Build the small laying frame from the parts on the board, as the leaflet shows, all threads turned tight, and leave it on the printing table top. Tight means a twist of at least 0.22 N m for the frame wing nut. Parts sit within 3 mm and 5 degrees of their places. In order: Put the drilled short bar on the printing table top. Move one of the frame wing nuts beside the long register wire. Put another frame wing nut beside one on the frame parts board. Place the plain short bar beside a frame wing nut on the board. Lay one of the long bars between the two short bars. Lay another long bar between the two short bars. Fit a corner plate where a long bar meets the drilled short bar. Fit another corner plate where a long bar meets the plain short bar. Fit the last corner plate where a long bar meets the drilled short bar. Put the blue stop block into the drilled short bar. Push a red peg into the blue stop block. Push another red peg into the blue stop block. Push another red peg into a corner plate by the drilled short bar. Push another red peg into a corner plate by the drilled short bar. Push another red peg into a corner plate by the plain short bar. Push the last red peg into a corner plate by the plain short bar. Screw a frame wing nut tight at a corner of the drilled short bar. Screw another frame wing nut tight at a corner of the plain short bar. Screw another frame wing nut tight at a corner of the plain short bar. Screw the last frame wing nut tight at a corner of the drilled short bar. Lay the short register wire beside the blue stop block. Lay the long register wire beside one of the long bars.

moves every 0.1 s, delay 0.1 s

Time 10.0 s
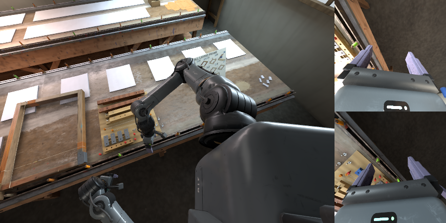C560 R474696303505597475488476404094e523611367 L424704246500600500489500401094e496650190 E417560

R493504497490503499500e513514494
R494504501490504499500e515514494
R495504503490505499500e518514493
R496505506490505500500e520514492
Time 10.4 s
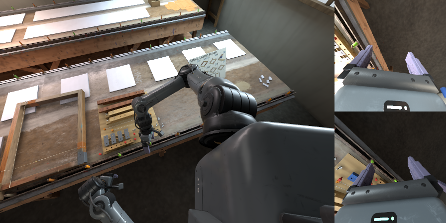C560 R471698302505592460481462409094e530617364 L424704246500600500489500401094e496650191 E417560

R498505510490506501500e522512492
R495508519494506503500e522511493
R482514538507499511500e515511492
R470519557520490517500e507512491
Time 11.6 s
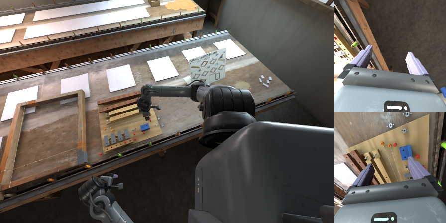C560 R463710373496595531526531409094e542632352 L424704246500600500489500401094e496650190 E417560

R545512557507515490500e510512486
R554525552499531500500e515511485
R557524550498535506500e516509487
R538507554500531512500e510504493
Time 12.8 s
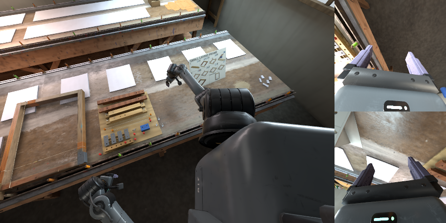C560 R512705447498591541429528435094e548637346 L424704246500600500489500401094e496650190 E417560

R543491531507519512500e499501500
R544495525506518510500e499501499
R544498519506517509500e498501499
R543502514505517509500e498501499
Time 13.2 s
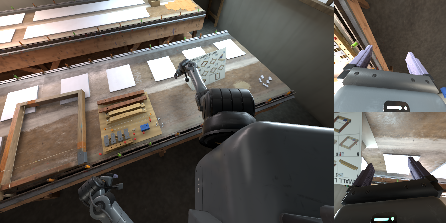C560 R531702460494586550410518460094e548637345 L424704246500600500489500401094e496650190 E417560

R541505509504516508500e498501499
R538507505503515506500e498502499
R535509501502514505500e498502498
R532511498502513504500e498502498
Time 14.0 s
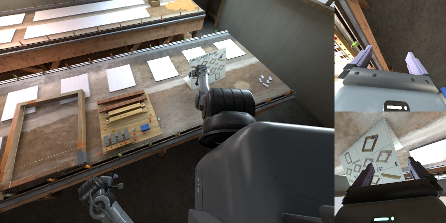C560 R562710461502582557400503499094e547638345 L424704246500600500489500401094e496650191 E417560

R515508494500506502500e499501499
R512507495500505501500e499500499
R508505496500504501500e499500500
R505503497
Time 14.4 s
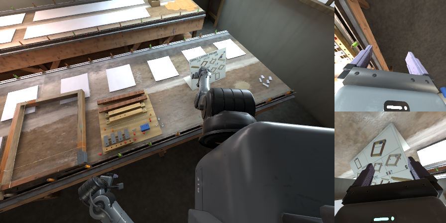C560 R569713459505582556400501508094e547638344 L424704246500600500489500401094e496650190 E417560

hold
hold
hold
hold
R500504500e499504500 L500504500e500504500
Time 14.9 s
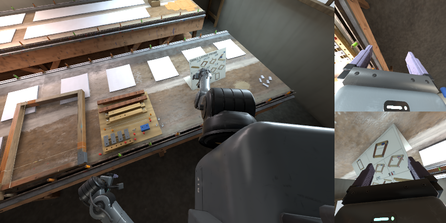C560 R569714458505583556400500509094e547638344 L424704246500600500489500401094e496650190 E417560

R500510500e499510500 L500510500e500510500
R500517500e500516500 L500516500e500517500
R500522500e501519501 L500522500e500520500
R500525500e501519502 L500525500e500521500
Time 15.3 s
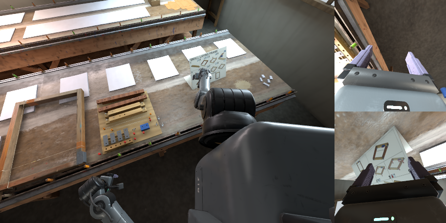C561 R573716455506583556401500510094e549641342 L425706245500600500488500401094e496653189 E417560

R500524500e501518502 L500524500e500520500
R500521500e500519501 L500521500e500520500
R500519500e500520500 L500519500e500520500
R500520500e500520500 L500519500e500520500
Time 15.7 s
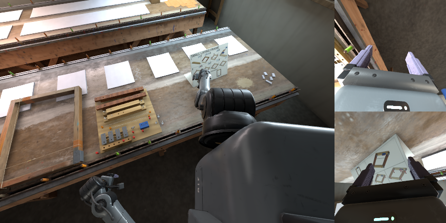C561 R570716455505582556400500510094e547637342 L424706244500600500488500401094e495650188 E417560

R500520500e500520500 L500519500e500520500
R500520500e500520500 L500520500e500520500
R500520500e500520500 L500520500e500520500
R500520500e500520500 L500520500e500520500
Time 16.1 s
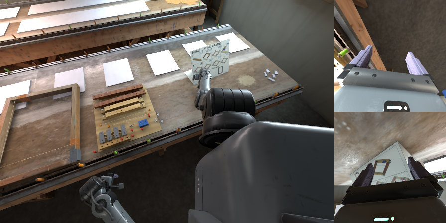C560 R576713454506583556401500510094e552635341 L429703243500600500488500401094e500648187 E417560

R500518500e500521499 L500519500e500520500
R500516500e499522498 L500516500e500520500
R500512500e498521497 L500511500e500518500
R500505500
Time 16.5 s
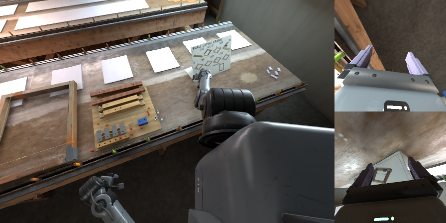C560 R571717459506583556400500510094e548641346 L424706248500600500488500401094e495652192 E417560

hold
hold
hold
hold
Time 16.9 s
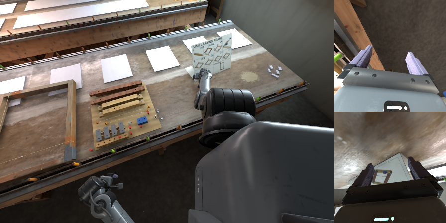C560 R573710456506583556401500510094e549634343 L426699246500600500488500401094e497646189 E417560

R497500506500500500460
R494500512500500500460
R493499515500501500460
R494500513
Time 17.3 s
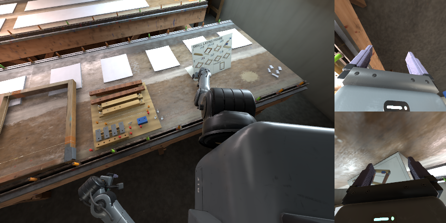C560 R571710460506582556401500510094e549629348 L426700246500600500488500401094e497646190 E417560

R496501507500500500460
R499501502500500500460
R501500499500500500460
R501500499500500500460
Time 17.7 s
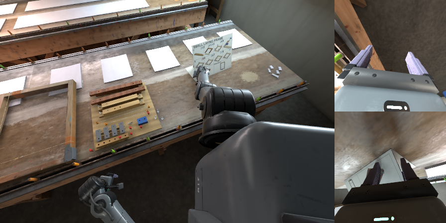C560 R570710462507582556401501511039e549627351 L426700245500600500488500401094e497646189 E417560

R500501500500499501468
hold
hold
hold
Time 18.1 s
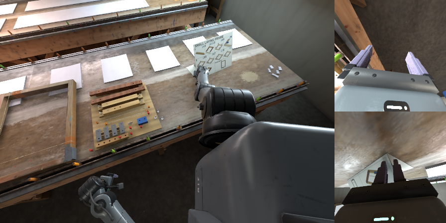C560 R570709463507582557401501511009e549627351 L426700246500600500488500401094e497646189 E417560

R501502499499500501500
hold
hold
R499491499
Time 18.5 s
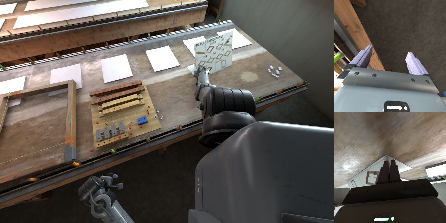C560 R570709463506582556401500511007e549627351 L426700246500600500488500401094e497646189 E417560

R494480496499501501540 L500501498
R478479489498504503540
R461486480496506505540 L499502497
R448494473496508506540 L499502496
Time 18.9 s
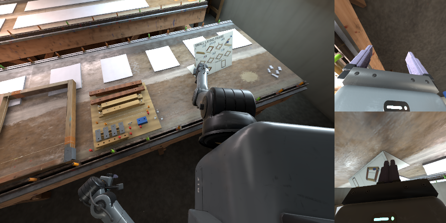C560 R564702459506584554401497515007e542636341 L426700245500600500488500401094e497646189 E417560

R443498470495510506540 L500503496
R440500468494511507527 L500503496
R440499470495511507500 L499503495
R440500470495510506500 L499504494
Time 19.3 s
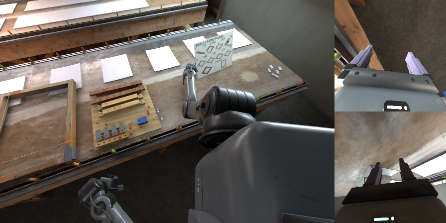C560 R539701446505588547405489530056e529643330 L426701243500600500488500401094e498646188 E417560

R440501469494510506500 L500505493
R441500469494511506500 L500505493
R442499470495511506500 L499504494
R442500470495511505500 L499504493
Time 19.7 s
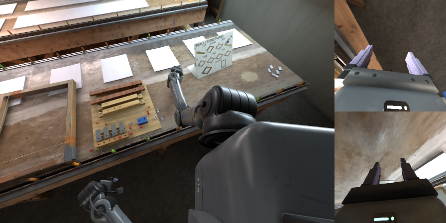C560 R512700432503592539413484546056e520644323 L425703240500600500488500401094e498647187 E417560

R442500469494511505500 L499505492
R442499469494510505500 L499506493
R441499470494510505500 L499505493
R441500470494511504500 L499505493
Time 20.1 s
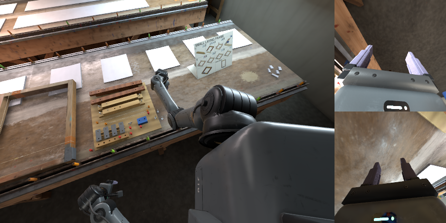C560 R486700419502595531423482561056e511642321 L425705237500600500488500401094e499647185 E417560

R441499469494511504500 L499505493
R442499469494511504500 L499504493
R442499470494511504500 L499504493
R441499470494512503500 L499504494
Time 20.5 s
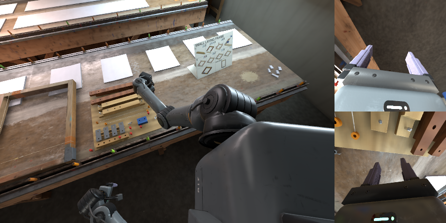C560 R457700403500598521437484576056e496635321 L424708234500600500488500401094e500648184 E417560

R441499469494512503500 L499504495
R442498469494511503500 L499503496
R442499469494511503500 L500503496
R443499470494511503500 L500502496
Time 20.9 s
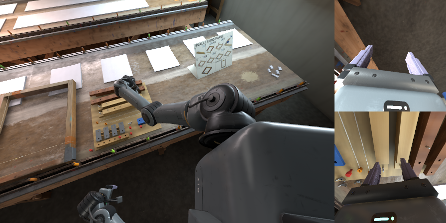C560 R434699391500599513451488586056e479621321 L424709232500600500488500401094e500648183 E417560

R447498473495510502500e475460513 L500501497
R459498479496508502500e485469515 L500501499
R474500486497506501500e493480510
R488502492 L501501500
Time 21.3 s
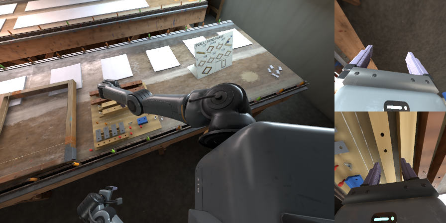C560 R413698381498600507464493593056e472607327 L424709231500600500488500401094e501648183 E417560

hold
R500501500
hold
R500502500
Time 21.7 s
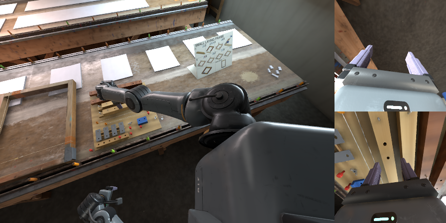C560 R411699380498600506465494594056e471606327 L424710231500600500488500401094e500648183 E417560

R500510499e503504501
R501518499e505506503
R501521499e507507505
R500518500
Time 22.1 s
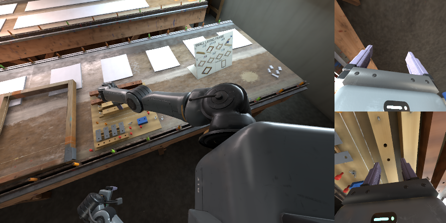C560 R412704379498600506465494594056e473608328 L424710231500600500488500401094e501648183 E417560

R499514501499500501500
R499511500499500501469
R501506500
hold
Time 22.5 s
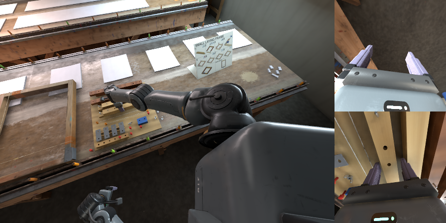C560 R412710379498600505465495594056e475609330 L424710231500600500488500401094e501648183 E417560

hold
hold
R500501501
hold
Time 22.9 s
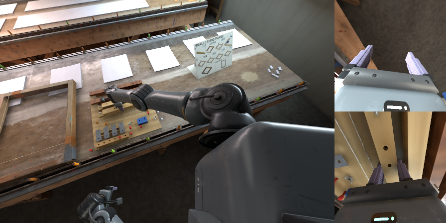C560 R412710379498600505465495594038e476610331 L424710231500600500488500401094e500648183 E417560

hold
R500488501501500500500e501514486
R501474502e504525477
R508462505500498500500e509527481
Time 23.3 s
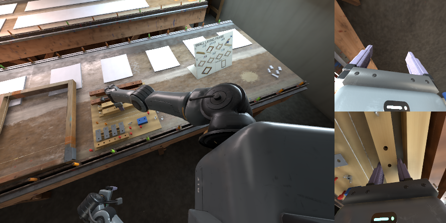C560 R412707380498600505465494594038e477615325 L424710231500600500488500401094e500648183 E417560

R518455514500495499500e517525492
R531464524500491499500
R542480532500487499500
R549491535499486499500
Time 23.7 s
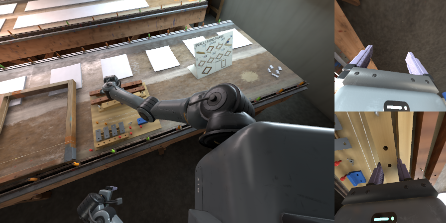C560 R422691387498600505455494589038e487626326 L424710231500600500488500401094e500648183 E417560

R550496535499486499500
R550499534500485499500
R552500532500485499500
R554499529500486499500
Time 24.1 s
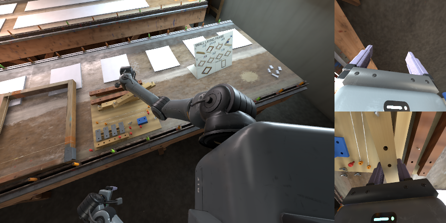C560 R444690402498600504436496577038e501632331 L424710231500600500488500401094e500648183 E417560

R554499527500486499500 L500500500
R555499525500485499500
R557499522500485499500
R558500520500485499500
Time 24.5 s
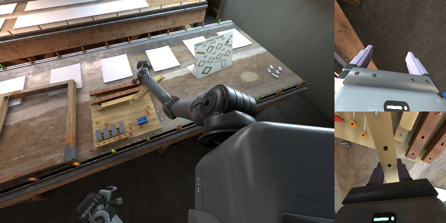C560 R472690414498600503418497557038e514637334 L424710231500600500488500401094e500648183 E417560

R558500517500485499500
R558499514500485499500
R559499512500485499500
R560499509499485499500
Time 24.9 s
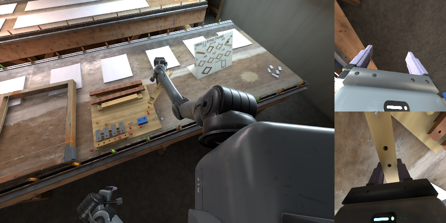C560 R495690420499600502408498539038e525640334 L424710231500600500488500401094e500648183 E417560

R560499506499485499500
R560499504500485500500
R561500501500485500500
R561500498500484499500
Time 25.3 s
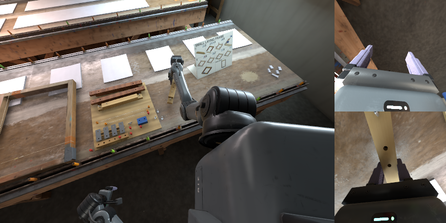C560 R525690422498600501401498513038e534642332 L424710231500600500488500401094e500648183 E417560

R560500495499484499500
R560499493499484499500
R560499491500484499500
R559499489500484499500
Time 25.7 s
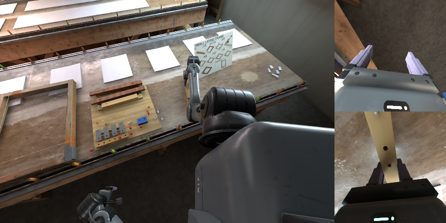C560 R552690419499600501401499487038e542643329 L424710231500600500488500401094e501648183 E417560

R558501487499485499500
R550509488499487500500
R539518490500490500500
R522523494500494499500
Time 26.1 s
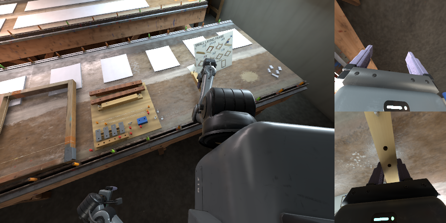C560 R574695414499600500406499467038e548643328 L424710231500600500488500401094e501648183 E417560

R508524497
R501515500
R499505501
hold
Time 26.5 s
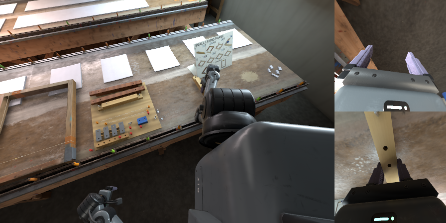C560 R577702413500600499406500465038e550643327 L424710231500600500488500401094e500648183 E417560

hold
R500507500
R500516501
R500520501
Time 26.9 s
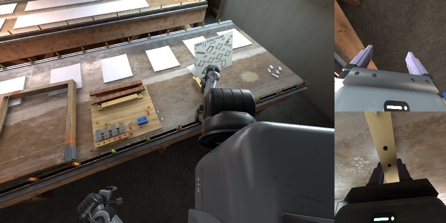C560 R576704413500600499406500465038e550643327 L424710231500600500488500401094e500648183 E417560

R500519501
R500515500
R500511500500500500516
R500505500
